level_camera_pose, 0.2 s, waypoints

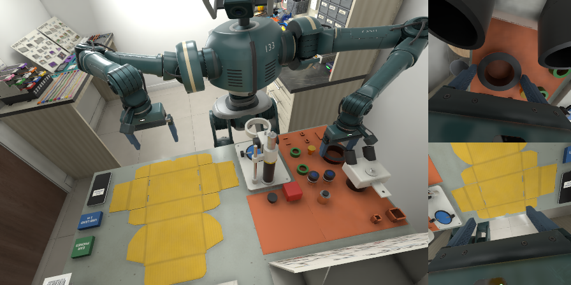R -239 421 423, 0 100 0, -99 0 -15, 110. L 373 627 490, 0 100 0, -99 0 -15, 95. Base. Camera 667, -10 73 68, 99 14 0
R440605356500600500401500485110 L593657373500600500401500485095 B500500500

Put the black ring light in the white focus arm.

L593656373500600500401500485081 B499500500
